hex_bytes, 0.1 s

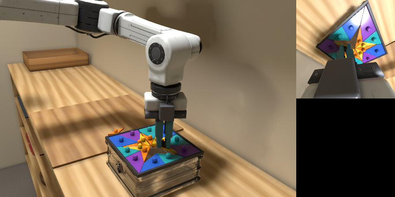R 43 331 555, 0 100 1, -100 0 -5, 10. Base. Camera 440, 1 37 93, 100 -2 0

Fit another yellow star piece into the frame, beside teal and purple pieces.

8017FF812800800800FEB800800800
